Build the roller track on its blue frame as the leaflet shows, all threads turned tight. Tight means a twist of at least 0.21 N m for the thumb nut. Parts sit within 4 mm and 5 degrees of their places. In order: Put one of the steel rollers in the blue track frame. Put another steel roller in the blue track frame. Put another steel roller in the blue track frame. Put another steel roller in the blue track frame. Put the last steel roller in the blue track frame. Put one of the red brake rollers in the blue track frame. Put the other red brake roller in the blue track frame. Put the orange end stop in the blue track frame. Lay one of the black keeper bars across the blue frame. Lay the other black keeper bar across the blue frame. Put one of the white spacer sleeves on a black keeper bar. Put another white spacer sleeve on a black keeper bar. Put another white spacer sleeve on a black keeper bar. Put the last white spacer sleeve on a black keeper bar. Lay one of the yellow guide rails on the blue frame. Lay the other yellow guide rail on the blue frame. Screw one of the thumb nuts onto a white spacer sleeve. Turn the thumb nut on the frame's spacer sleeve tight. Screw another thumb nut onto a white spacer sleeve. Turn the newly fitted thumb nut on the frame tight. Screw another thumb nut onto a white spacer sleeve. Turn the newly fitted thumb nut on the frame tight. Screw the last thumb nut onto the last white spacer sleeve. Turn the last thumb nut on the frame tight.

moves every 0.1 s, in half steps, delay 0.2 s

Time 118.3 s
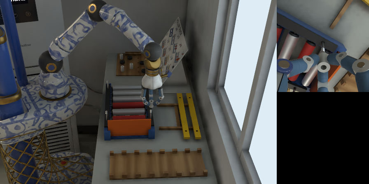C534 R514728561500600498505498400015t500485646i514508646m487508646e456642614

R500516500
R500514500
R500512500
hold
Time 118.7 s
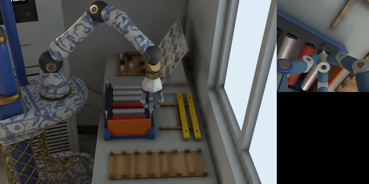C534 R514731561500600498505498400015t500485646i514508646m487508646e457643614

hold
hold
R500506500
R499516498
R499528498
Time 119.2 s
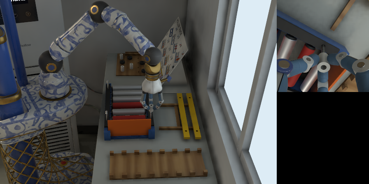C534 R514733561500600498505498400015t500485646i514508646m487508646e458644614

R498538501
R500542500
R500540500
R500532500
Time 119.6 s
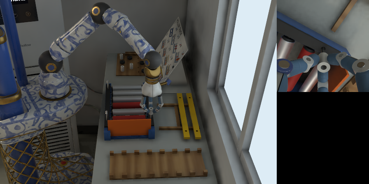C534 R514739561500600498505498400015t500485646i514508646m487508646e460646614

R500520500
R500508500
hold
hold
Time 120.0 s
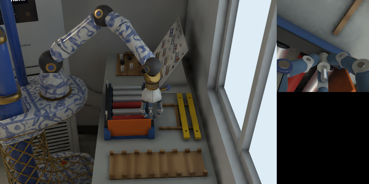C534 R514745561500600498505498400015t500485646i514508646m487508646e461648614

hold
Rt500502499i497498498m504498498
Rt500501500i499500500m501500500
Rt500499500i501501500m499500500
Rt500498500i501501500m498501500
Rt500497500i502501500m498501500
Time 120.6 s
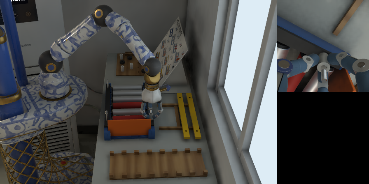C534 R514745561500600498505498400017t500484646i515509646m486508647e461648614

Rt500497500i503501500m498501500
Rt500494500i505502500m495503500
Ri504502500
hold
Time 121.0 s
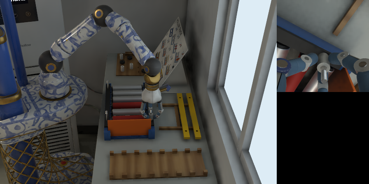C534 R514745561500600498505498400022t500481646i517510646m484509647e461648614

hold
R500490500
R500474500
R496452509e483484514
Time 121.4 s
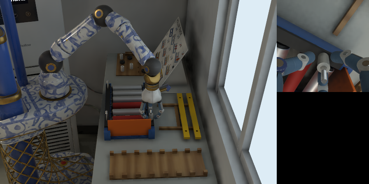C534 R514745561500600498505498400030t500477646i520511646m480511647e461647614

R491430528
R483432556
R476450583
R471474599
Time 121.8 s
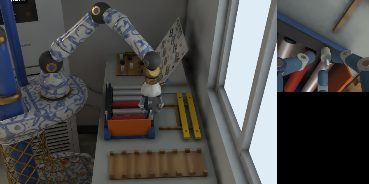C534 R513733565500600498504498400031t500477646i520511646m480512647e455641618

R469486607
R468496608
R469502610
R468508608e450486542
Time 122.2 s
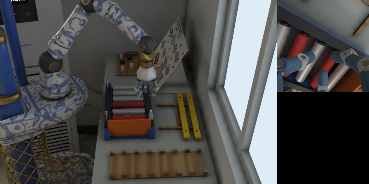C534 R506728588501600498504498400031t500477646i520511646m480512647e442634628

R469510607e454490540
R469512607e456492536
R469514607
R468516608503500501500
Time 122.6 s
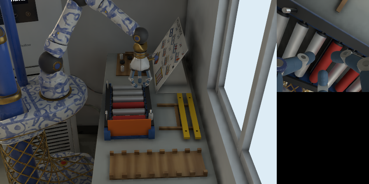C534 R501730608500600498504498400031t500477646i520511646m480512647e431631637

R468518608
R469518607
R469518607
R468518606
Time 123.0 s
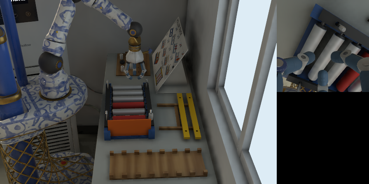C534 R493734634500600499504499400031t500477646i520511646m480512647e423631643

R468518606
R469518607e474518543
R468516606503500501500e474520543
R467516607
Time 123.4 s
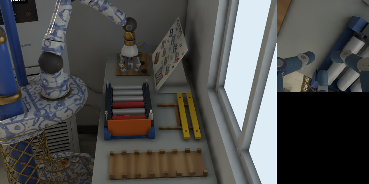C534 R488737653500600499504499400031t500477646i520511646m480512647e417634651

R468518606
R471520602
R473524594
R480524569
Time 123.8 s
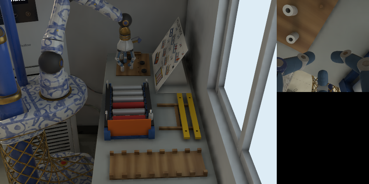C534 R481741676500600499504499400031t500477646i520511646m480512647e412639660

R489526536
R496520514503500501500
R499510503
hold
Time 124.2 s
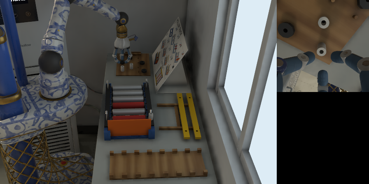C534 R478746688500600499504499400031t500477646i520511646m480512647e411643665

hold
hold
R502512499
R502524499
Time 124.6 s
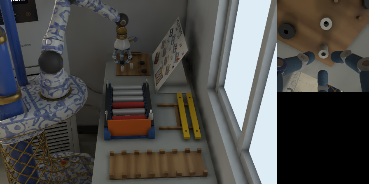C534 R478747688500600500505500400031t500477646i520511646m480512647e412643665

R502534499
R500538500
R500534500
R500526500
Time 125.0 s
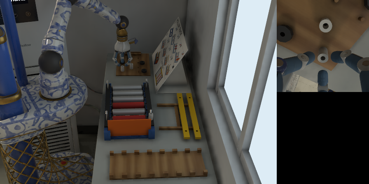C534 R478753688500600500505500400031t500477646i520511646m480512647e414646667

hold
hold
R499500498
hold
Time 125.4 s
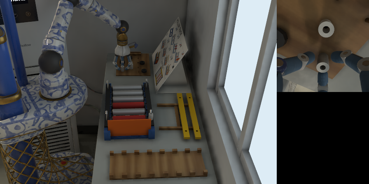C534 R478757688500600500504500400031t500477646i520511646m480512647e415647668

Rt500502500i498499500m502499500
Rt500504500i496498500m504498500
Rt500504500i496498500
Rt500504500i496498500m504497500
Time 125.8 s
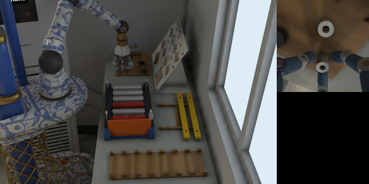C534 R478757688500600500504500400029t500478646i520511646m481511647e415647668

Rt500504500i496498500m504497500
Rt500504500i496498500m504498500
Rt500502500i497498499m503498499
Rt500504497i493496496m507496496
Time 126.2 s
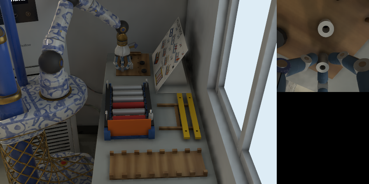C534 R478757688500600500504500400018t500483646i515509647m485508647e415647668

R500496500
R500480500t500506498i493496497m507496497
R500464491500502500500
R498458455500516500500
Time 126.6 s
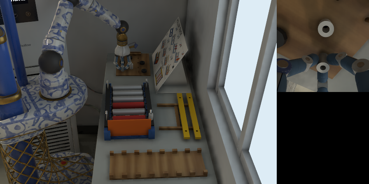C534 R478755688500600500505500400015t500484646i514507646m486507646e414646668

R492460417500532500500t500505498e479460464
R491462395500542500500
R488464390498544501500
R489466389498544501500
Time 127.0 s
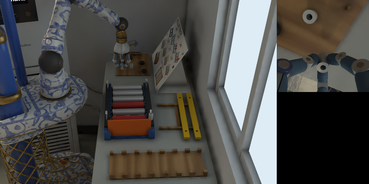C534 R477747674500600501485501401015t500485646i514508646m486507647e410638660

R488466387497544499500
R489466389496544500500
R491466388497544502500
R491468388498544501500e488478463
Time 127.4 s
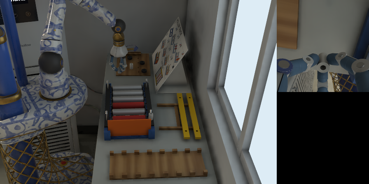C534 R474740651500600501455501411015t500485646i514508646m486507647e407630649

R490468386497544499500
R489466389497544499500
R490466386497544502500
R490468386497548502500
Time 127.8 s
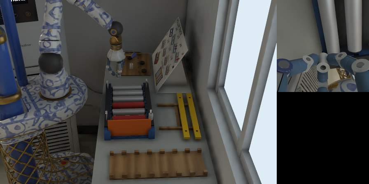C534 R472734630501600501432501426015t500485646i514508646m486507647e405625640

R491468388496550500500
R490470386496548500500
R489472384498542501500
R491480383498538501500e530492464
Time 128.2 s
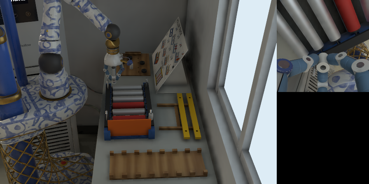C534 R469727604500600500410500457015t500485646i514508646m486507647e407624638

R490488381497536499500e534490451
R490494381496540500500e538490446
R489494384496544500500
R490496390497546499500
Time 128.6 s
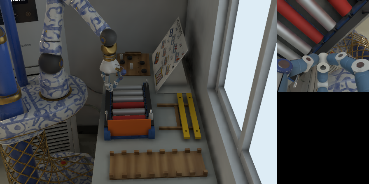C534 R467724580500600501401500483015t500485646i514508646m486507647e414622627

R492498401497544499500
R495502427498528501500
R499506457498512501500
R498506480
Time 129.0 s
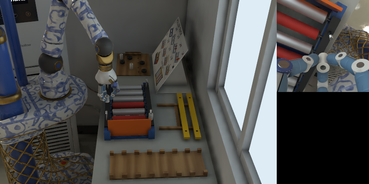C534 R464724560500600500401500512015t500485646i514508646m486507647e423622618

hold
hold
hold
R502510499499500498500
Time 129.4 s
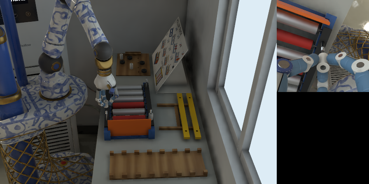C534 R464725558500600500401500513015t500485646i514508646m486507647e424623617

R502518499
R502520499502500499500
R501516502
R500514500
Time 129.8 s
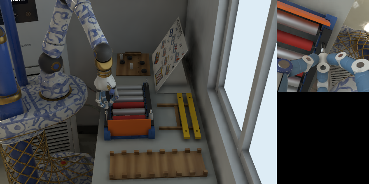C534 R464727558500600499401501513015t500485646i514508646m486507647e426623617

R500514500
R502514499
R500512500
hold
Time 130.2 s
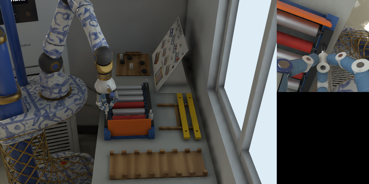C534 R465731558500600500401500513015t500485646i514508646m486507647e429624616

hold
hold
R500506500
R500514500501500497500
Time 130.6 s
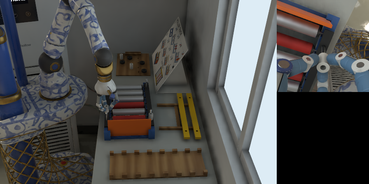C534 R464732558500600500401500513015t500485646i514508646m486507647e429624616

R500528500
R500538500
R502542499
R502540499
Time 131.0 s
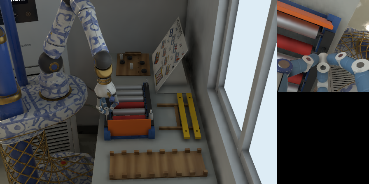C534 R464737558501600500401501513015t500485646i513508646m486507647e432626615

R500532500
R500520500500500500500
R500508500
hold
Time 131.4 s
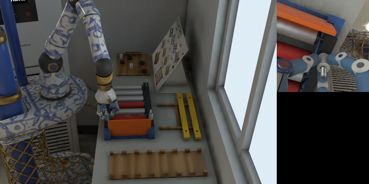C534 R464744558501600500401501513015t500485646i513508646m486508647e437628614

hold
Rt500504498i495498498m506497497
Rt500501499i498499499m502499499
Rt500499500i501500500m499500500
Rt500499500i501500500m499501500
